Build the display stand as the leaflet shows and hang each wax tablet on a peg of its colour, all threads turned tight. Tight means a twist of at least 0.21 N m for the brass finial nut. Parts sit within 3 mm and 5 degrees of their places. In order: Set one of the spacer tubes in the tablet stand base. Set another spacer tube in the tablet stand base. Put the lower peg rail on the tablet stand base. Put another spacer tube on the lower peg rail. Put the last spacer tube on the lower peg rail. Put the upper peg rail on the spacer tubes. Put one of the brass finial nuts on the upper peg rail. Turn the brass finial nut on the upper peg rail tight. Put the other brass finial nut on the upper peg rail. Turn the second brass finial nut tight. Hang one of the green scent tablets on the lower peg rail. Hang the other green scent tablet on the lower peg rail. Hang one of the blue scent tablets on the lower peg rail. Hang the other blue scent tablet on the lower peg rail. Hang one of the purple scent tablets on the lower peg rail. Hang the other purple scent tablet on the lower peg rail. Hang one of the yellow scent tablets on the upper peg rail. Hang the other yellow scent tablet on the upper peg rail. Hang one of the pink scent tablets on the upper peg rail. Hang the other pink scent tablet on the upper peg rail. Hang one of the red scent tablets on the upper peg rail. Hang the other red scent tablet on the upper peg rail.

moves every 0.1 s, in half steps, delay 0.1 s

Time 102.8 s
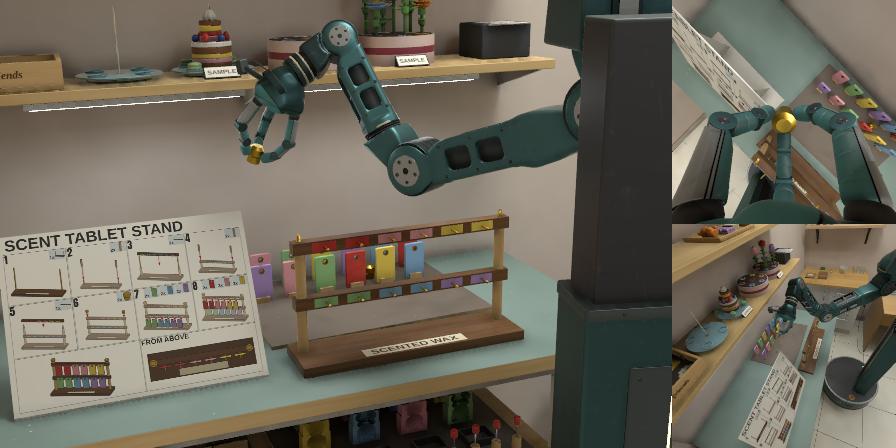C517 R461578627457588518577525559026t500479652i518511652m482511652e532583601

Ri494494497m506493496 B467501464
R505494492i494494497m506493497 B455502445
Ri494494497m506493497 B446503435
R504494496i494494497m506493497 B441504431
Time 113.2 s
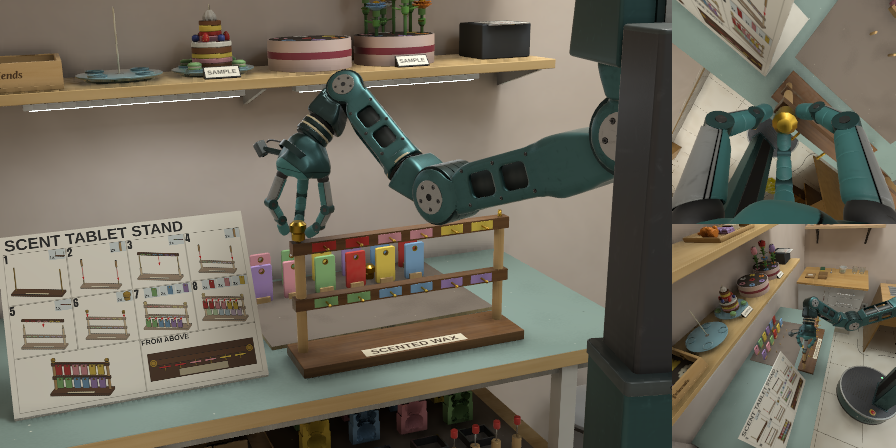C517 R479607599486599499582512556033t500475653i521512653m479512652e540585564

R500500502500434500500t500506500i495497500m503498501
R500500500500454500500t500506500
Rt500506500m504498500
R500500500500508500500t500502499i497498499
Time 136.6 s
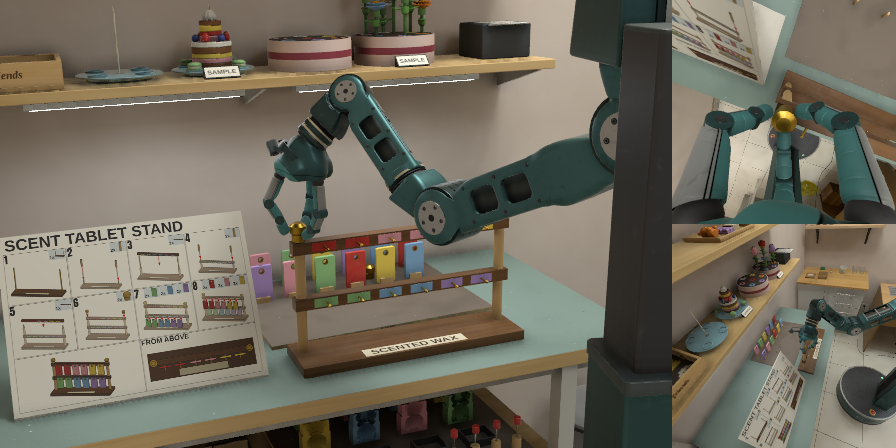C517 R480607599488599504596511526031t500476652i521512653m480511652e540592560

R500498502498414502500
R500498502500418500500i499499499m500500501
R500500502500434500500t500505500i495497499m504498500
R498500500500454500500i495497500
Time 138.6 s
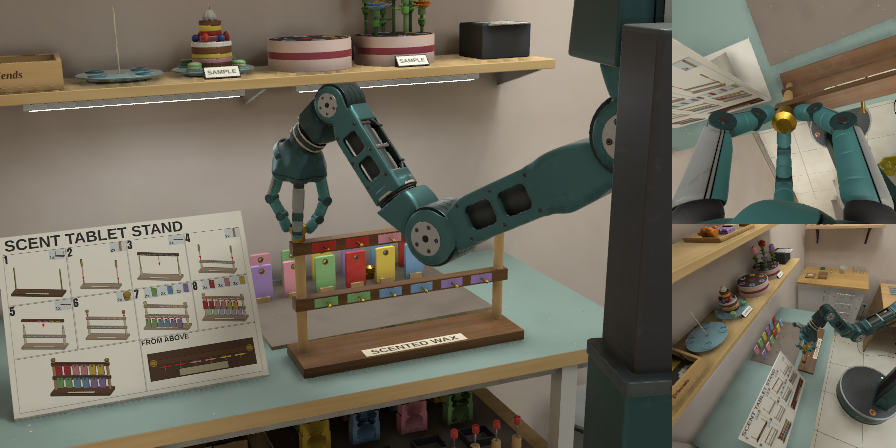C517 R479607599493599512587512452026t500479652i519511652m483510652e536597552

R502498498500488498500t500504499i494496498m505497498
R504498498500472498500t500501500i499500500m501500500
R504500500500446500500t500499500i501500500m499500500
R504500500500422500500t500499500i501501500m498501500
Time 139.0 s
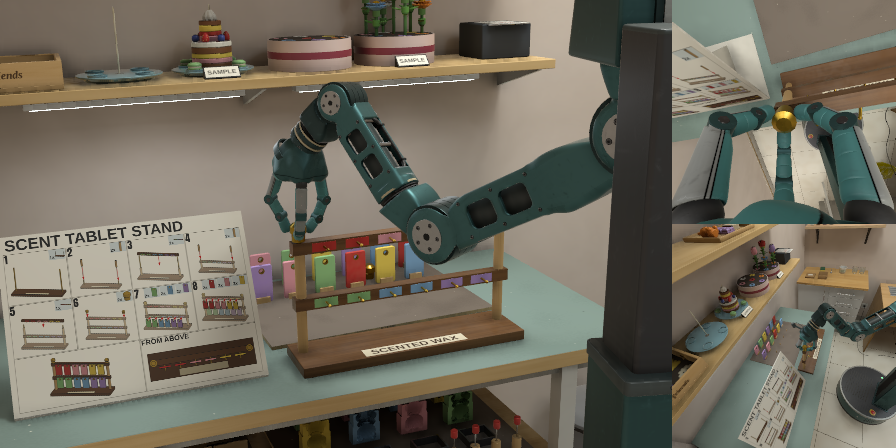C517 R479607599492599511593512465027t500478653i520511653m482510652e536597553

R504500502500412500500t500498499i502501499
R502500504498410500500
R500500502498412500500m499501500
R500498502498414502500i500500501m499501500
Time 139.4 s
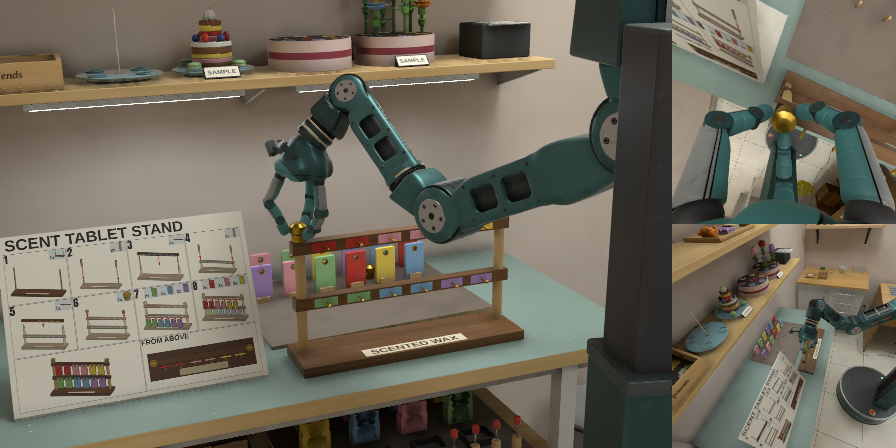C517 R480607599488599504595511529031t500476652i521512652m481511652e540591561

R500498502498414502500i500500501m498501500
R500498504500418500500t500500501m501499500
R500500502500438500500t500503501i496497500m504498500
R500500500500460500500i495497500
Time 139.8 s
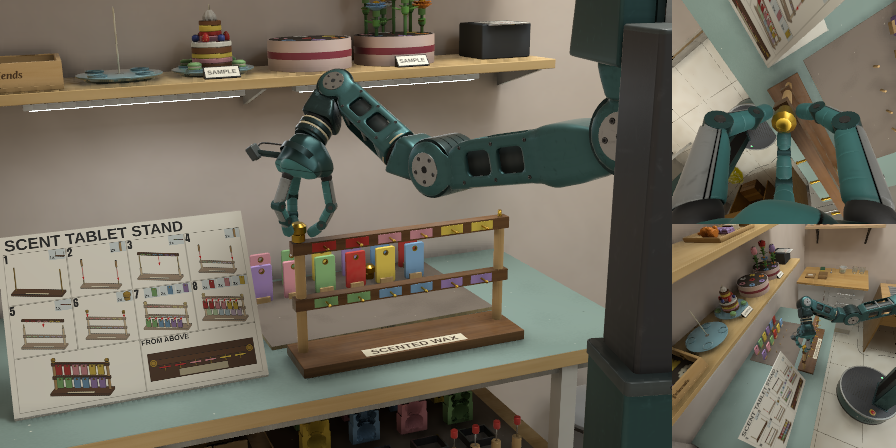C517 R479607599488599495561512579032t500476652i522513653m480511652e538575568

R500500498500488500500t500505500
R500500498500516500500t500502499i497498499m503498499
R500502498500544500500t500505497i492496495m507496496
R500502498500568500500t500505497i490495495m509495495
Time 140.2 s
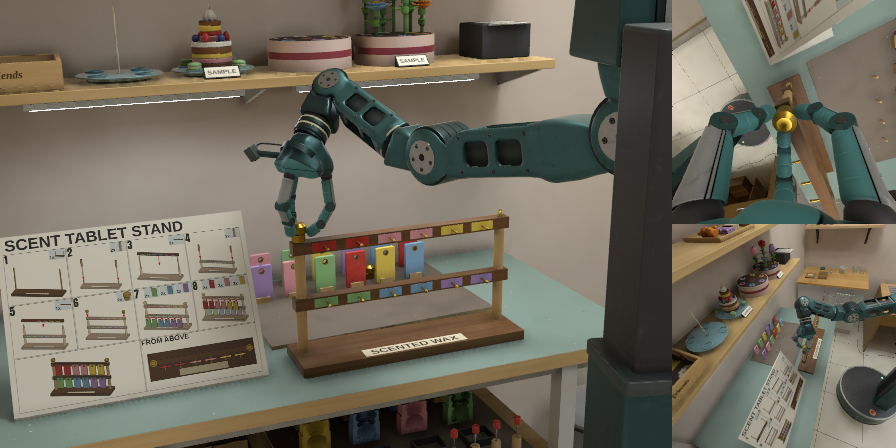C517 R480607599488599495559512580027t500478653i520511653m482511653e537570568

R500500498500582500500
R500500498500586500500t500506498
R500500498500588500500
R500498498500588500500i491495496m509495496
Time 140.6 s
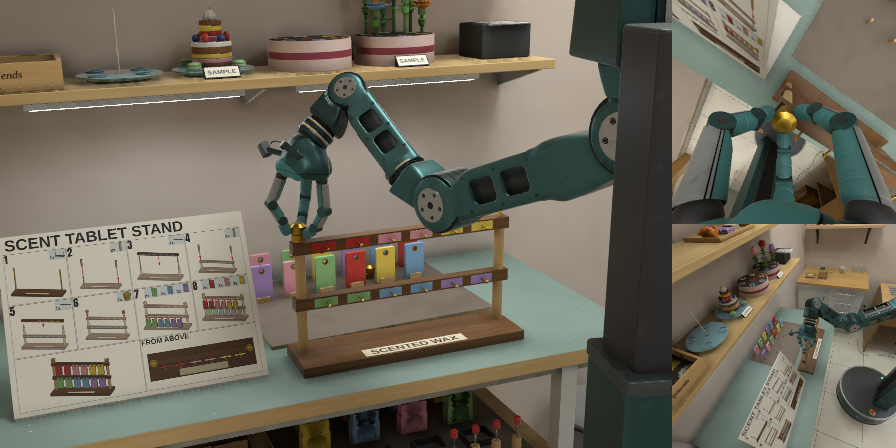C517 R479607599487599503594511531026t500479652i519511652m483510652e540588563

R500500498502588500500t500507497i490494495
R500500498502588500500i489494495m510494495
R500498498500574500500
R502498498500548500500
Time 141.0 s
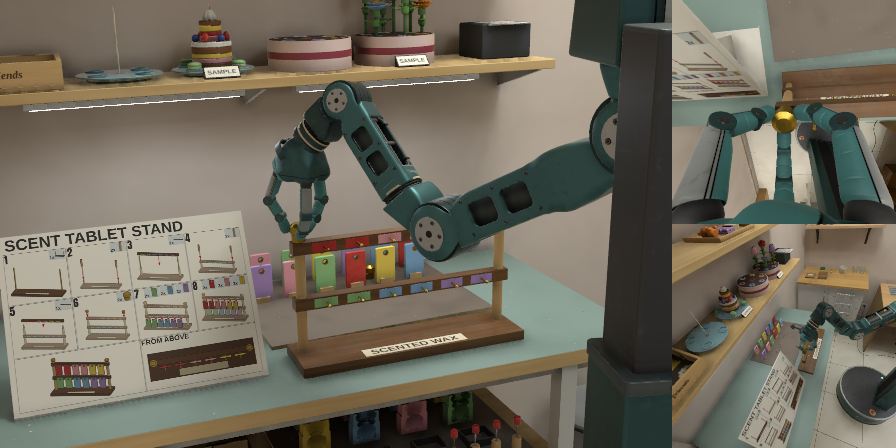C517 R479607599491599510594512467026t500479652i519511652m483510652e538596555

R502498498502518500500t500503499i495497498m505497498
R502498500502490500500t500500499i501500500m499500500
R502498500500460498500t500499500
R504500500498432498500t500498500i501501500m498501500
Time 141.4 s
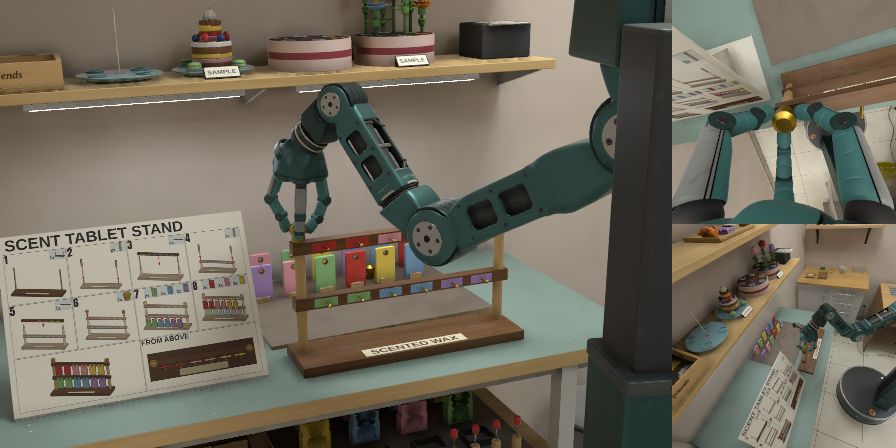C517 R479607599492599512591512461028t500478652i520512653m482510652e536597552

R504500502498416500500t500498500i502501500m498501500
R502500502500410500500
R500500502500410500500
R500500502498412502500m499501500
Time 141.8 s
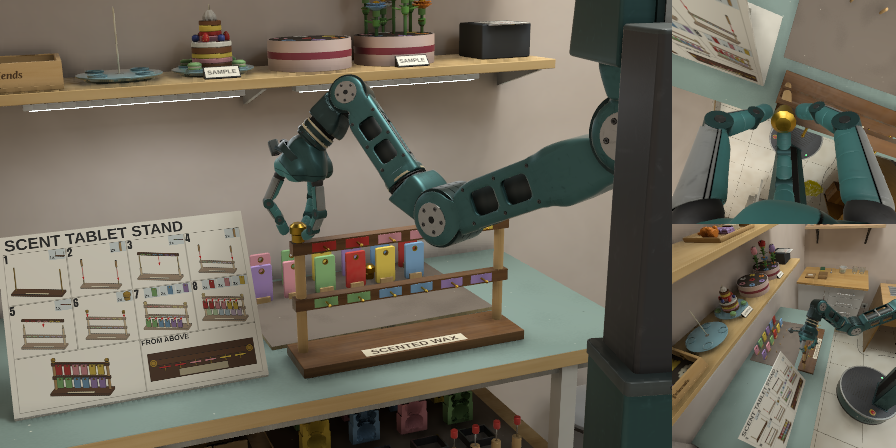C517 R479607599488599505597511523032t500475652i522513653m480511652e540592560

R500498502498416502500m498501500
R500498502498418500500
R500500502500430500500t500504501i496497500m503498501
R500500502500450500500i495497500
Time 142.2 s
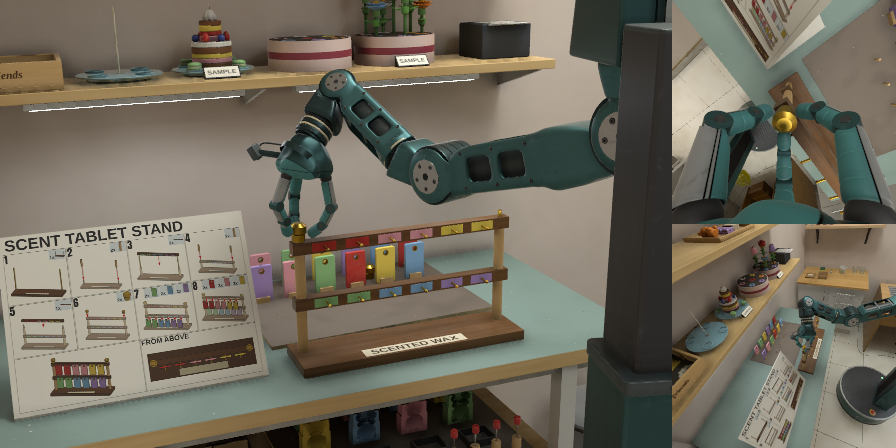C517 R479607599487599496565512575034t500475652i522513653m479512652e539578567

R500500500500474500500t500505500m504498500
R500500498500502500500t500502499i497499499m502499499
R500500498500528500500t500505497i493496496m506497496
R502500498500554500500t500507496i489494494m510494495
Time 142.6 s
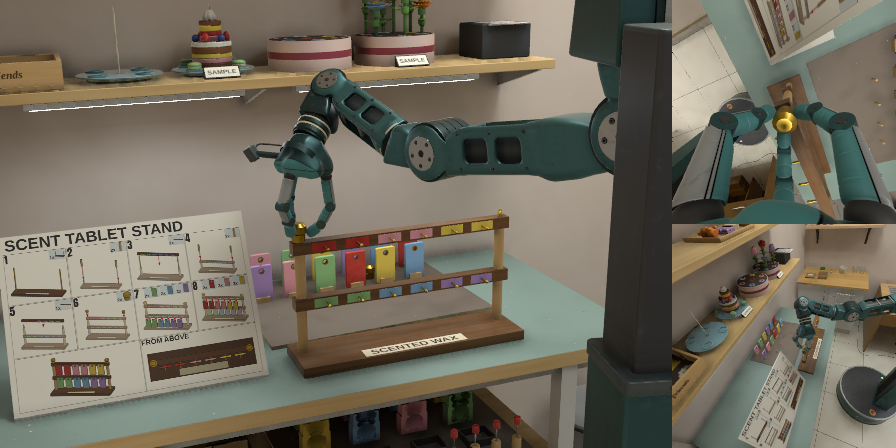C517 R479607599488599494556512582028t500479653i520511653m481511653e537569569

R502500498500572500500
R502500498500582500500
R502498496500586500500t500507497
R502498496500590500500t500508497i489494495m510494495
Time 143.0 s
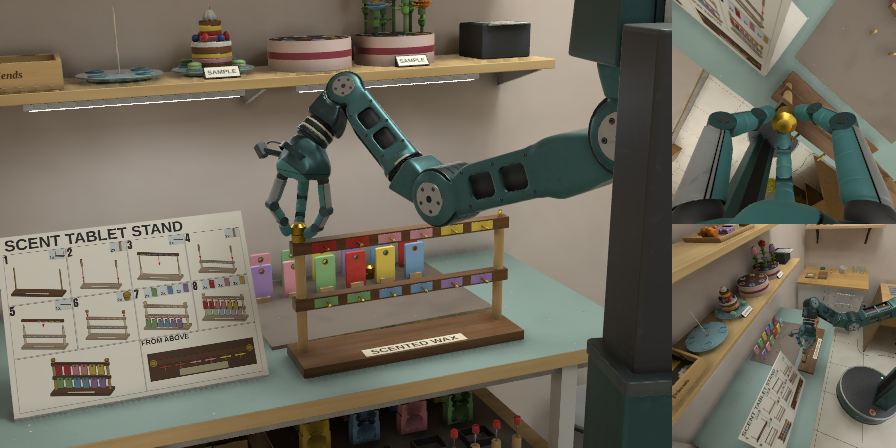C517 R479608599487599502591511541026t500479652i519511652m482510652e540586564

R500500496500590500500m509495496
R500498496502588500500
R500498496502584500500
R500498498500564500500
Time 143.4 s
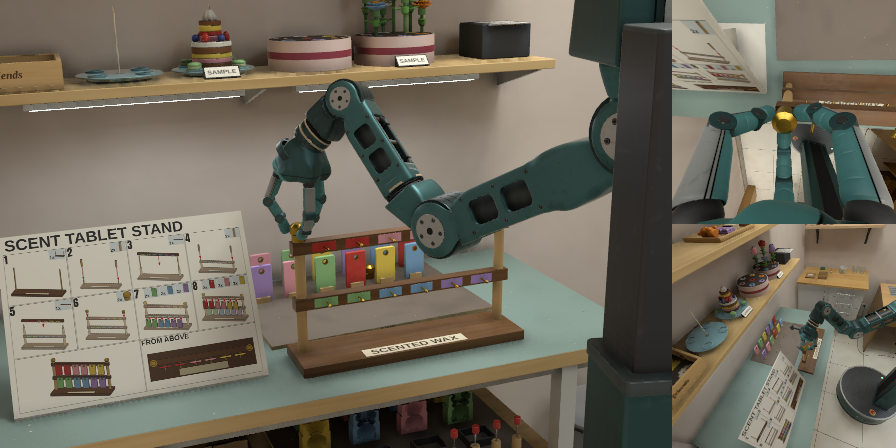C517 R479608599490599510596512476026t500479652i519511652m482510652e538595556

R502498498500538500500t500506498i492495496m507496497
R502498498502508498500t500502499i497498499m502499499
R502498498500480498500t500499500i501500500m499500500
R504498498500446498500t500499500i501501500
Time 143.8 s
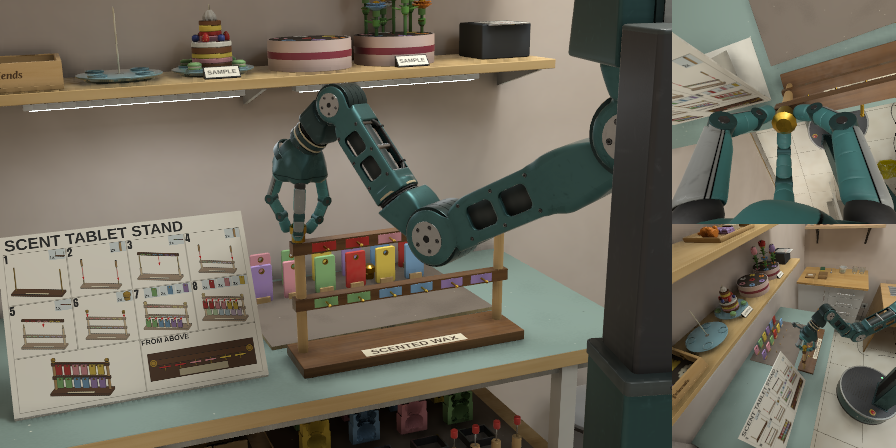C517 R479607599492599512590512457027t500479652i519511653m482510652e536597552

R504500500500422500500t500498500i502501500m498501500
R502500502500412500500m498501500
R502500504498412500500
R502500502498412500500
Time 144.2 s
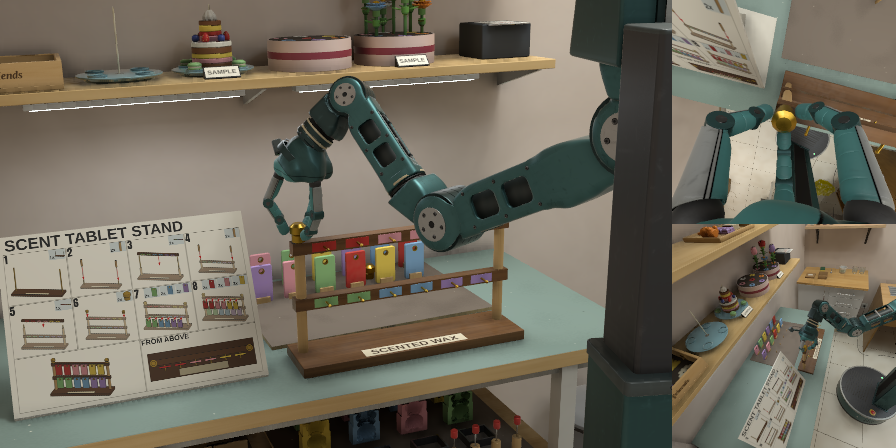C517 R480607599488599506599511513031t500476652i521512653m480511652e539594558

R500498502498412500500m499501500
R500498502500416502500
R500498504500422502500t500501500i499499500m500500501
R500500502500438500500t500505500i495497500m504498500
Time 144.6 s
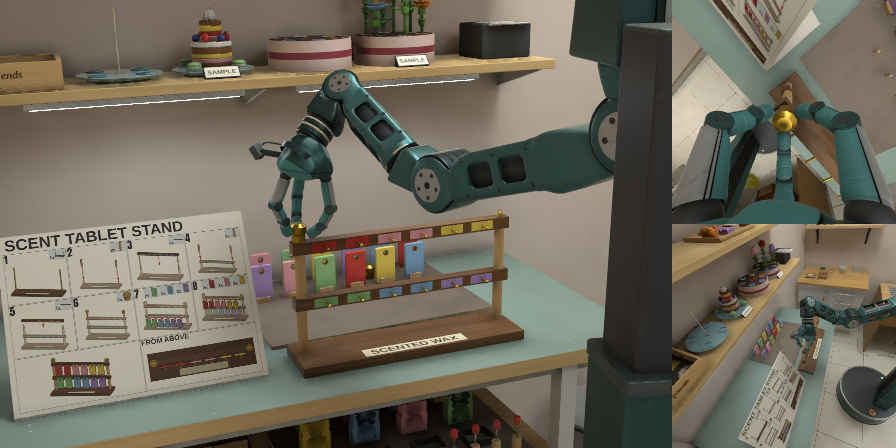C517 R480607599487599498576511564032t500476652i522512653m479512652e539581566

R498500500500458500500
R498502498500486500500t500500501i495497500m504497500
R500500498500512500500t500502498i495497497m504498498
R502502500500540500500t500505497i491495495m508495496
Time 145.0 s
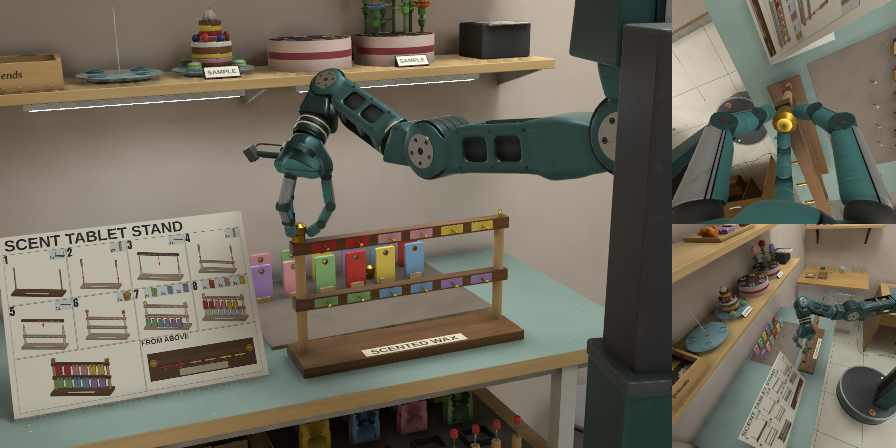C517 R479607599488599494553512584028t500478653i520511654m481511653e537568569

R502502498500564500500t500508496i488493493m511494494
R500500496500578500500t500505498i493496497m507496497
R500500496500584500500t500505498
R500500496500588500500t500506498i492495496m507496497
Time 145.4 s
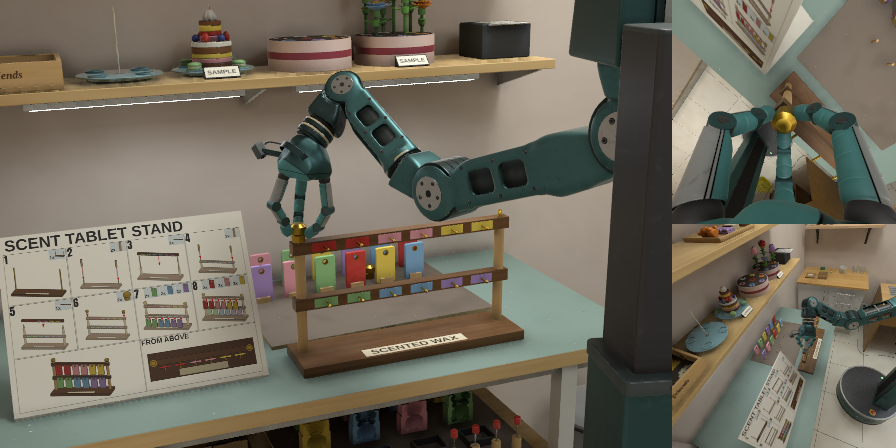C517 R479607599487599500582511556026t500479652i519511652m482510652e540584565

R500500496500588500500t500507497i491494495m508495496
R500500498500588500500t500508497i490494495m509494495
R500500498500590500500
R500498498500578500500
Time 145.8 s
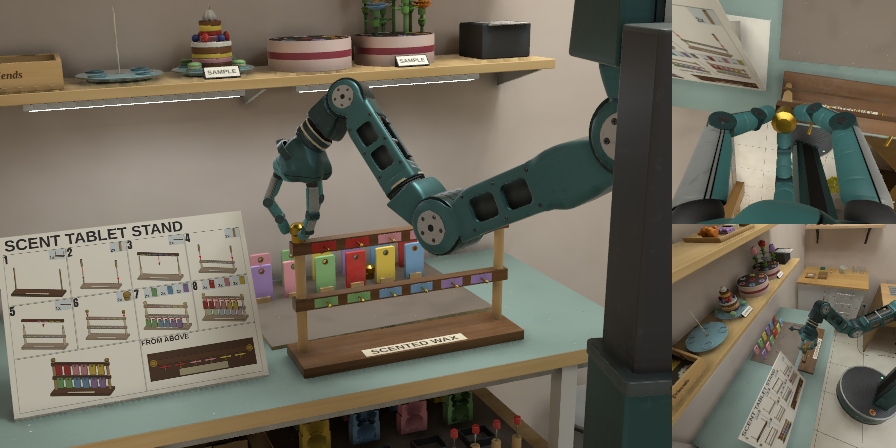C517 R479608599489599508598512485026t500479652i519511652m482510652e539595557

R500498498502554500500
R500498498502530500500
R502498498500512498500
Rt500505498i494496497m506496497
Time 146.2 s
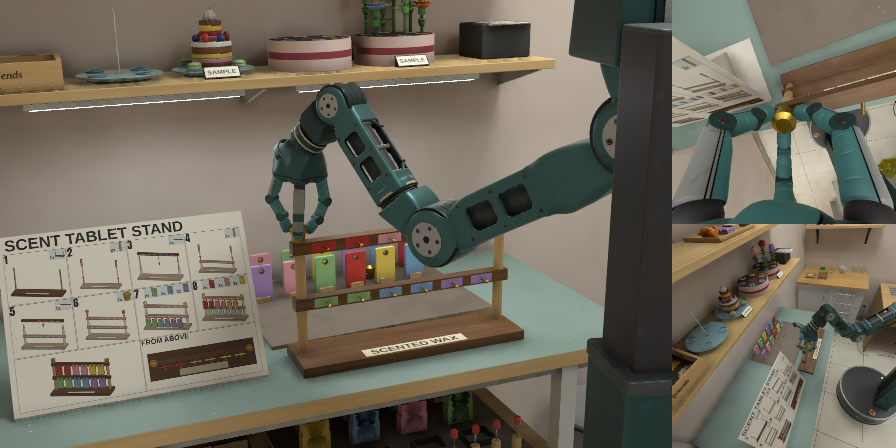C517 R479608599492599512587513452026t500479652i519511652m482510652e536597552

Ri493496497
Rt500507497i492495496m507495496
R502498498500494500500t500504498i495497498m504497498
R502498498500484500500t500501500i499500500m501500500
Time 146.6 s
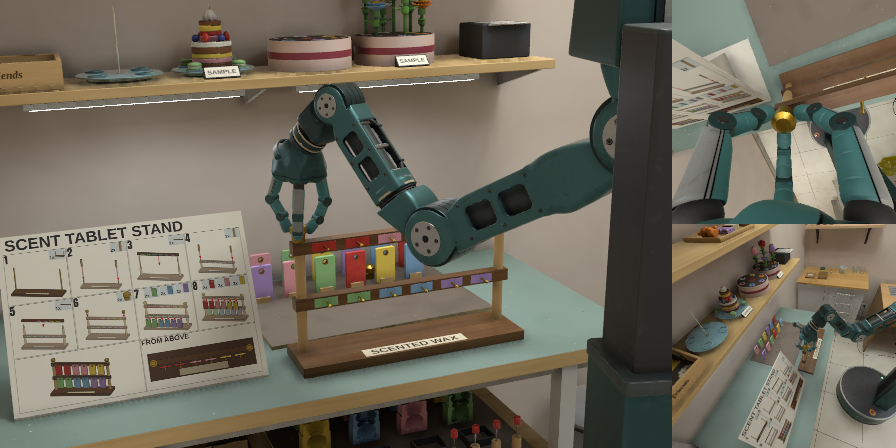C517 R479608599493599512587512452026t500479652i519511652m482510652e536597552

R502498500500464500500t500499500i501500500m499500500
R502500500500436500500t500499500i501501500m499501500
R502500502500418500500t500498500i502501500m498501500
R502500502498412500500
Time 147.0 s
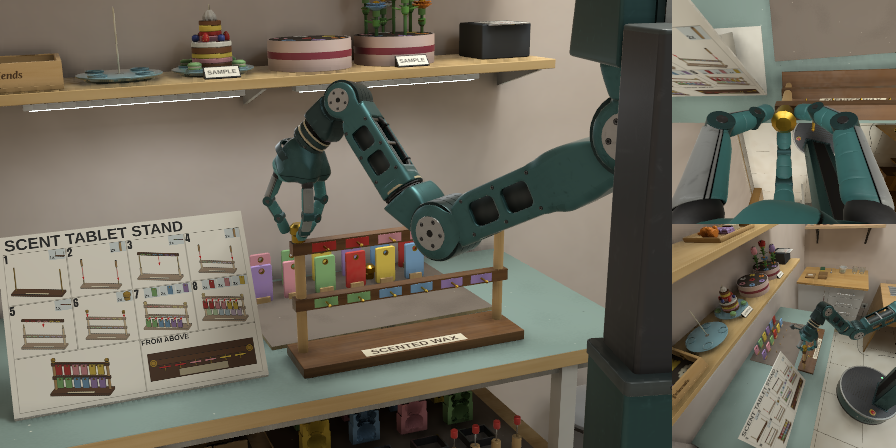C517 R479608599490599509598511486029t500477652i521512653m481511652e538596555

R502500502498410500500
R500498502498410502500m499501500
R500498502498414502500m498501500
R500500502500420500500t500499500
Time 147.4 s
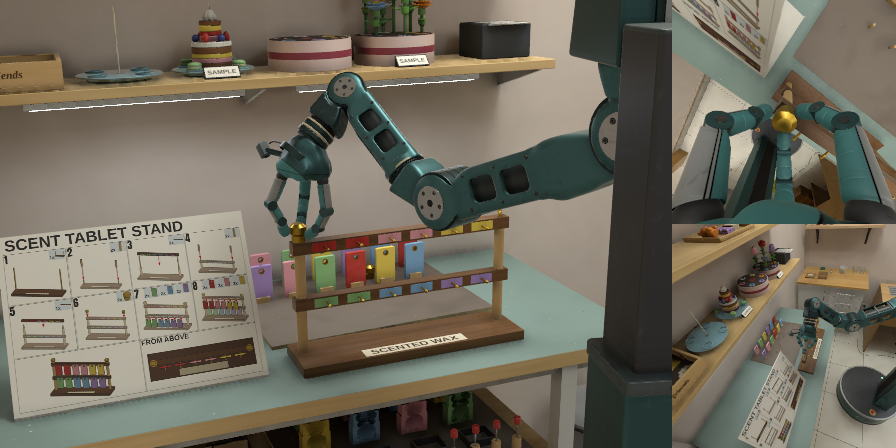C517 R479608599487599500586512550032t500476652i522512653m480512652e540587563

R500500502500428500500t500503500i496498500m502499501
R498500502500446500500t500505500i495497500m503498501
R500500500500468500500m504498500
R500500498500496500500t500501500i498499499m502499499
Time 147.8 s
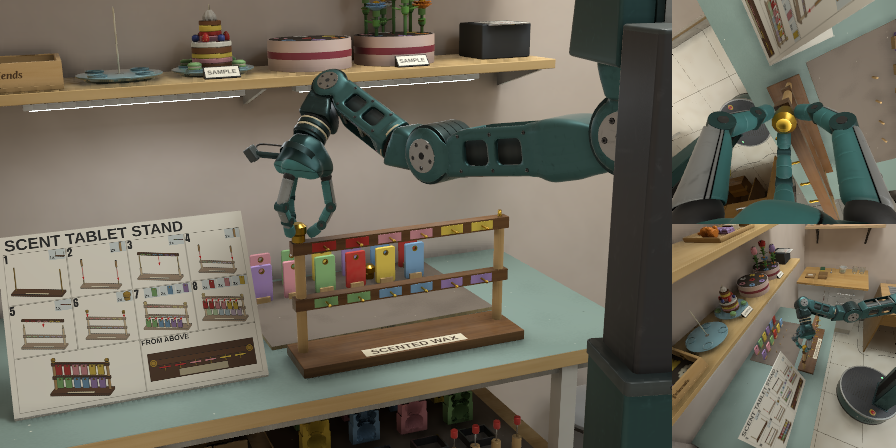C517 R479607599488599494553512584028t500478653i519511653m480511653e537570569

R500500498500524500500t500503498i493496496m505497497
R502500498500550500500t500507496i489494494m509495495
R502500498500568500500i488493494m509495495
R502500498500580500500t500507497m509495496
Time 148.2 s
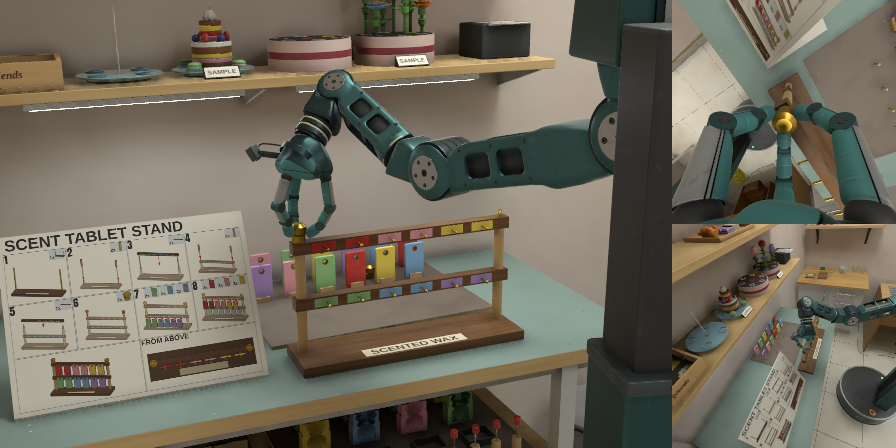C517 R479608599487599497572511569026t500479652i519511652m482510652e538576567

R502498496500586500500t500506498i490494496m508496497
R502498496500590500500t500505498i491495496m506496497
R500498496500590500500t500506498i490494496m507496497
R500500496502588500500t500507497i489493495m509495496
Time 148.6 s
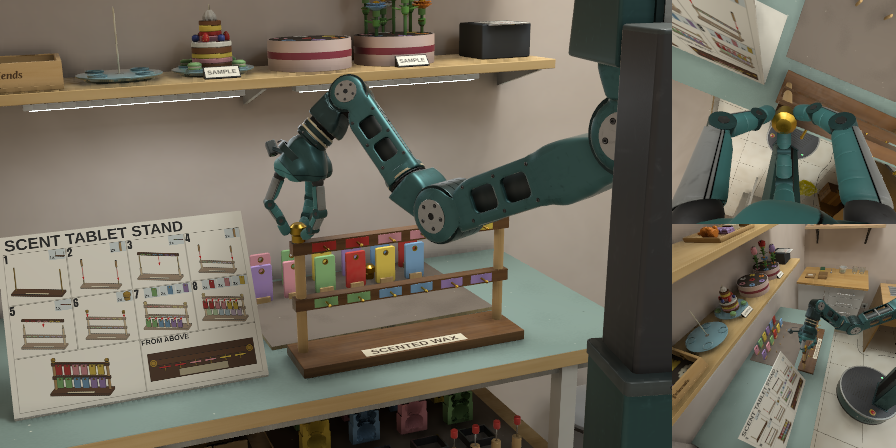C517 R479608599488599505599511511026t500479652i519511653m482510652e540591561

R500500496502588500500t500508497i488493494
R500498498500570500500
R500498498500542500500t500507497i490494495m508496496
R502498498502512498500t500503499i496497498m503498499
